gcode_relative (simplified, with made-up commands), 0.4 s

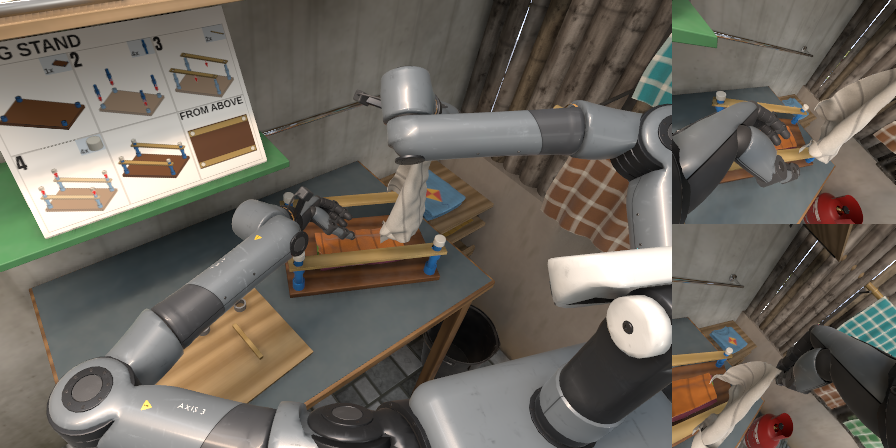R 566 -83 1241, 8 -20 -98, 56 -80 21, 0, tips 15 42 124, 24 52 125, 6 51 125, -13 48 120. L 551 71 1073, -22 -83 -51, -97 13 21, 41, tips 17 -18 124, 26 -75 125, 6 -75 125, -15 -75 121. Base. Camera -51 303 1730, 66 -23 -71, -27 -96 7

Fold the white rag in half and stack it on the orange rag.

T2 G91 G1 X0.0 Y0.0 Z0.0 A0.0 B0.0 C0.0 S40.7
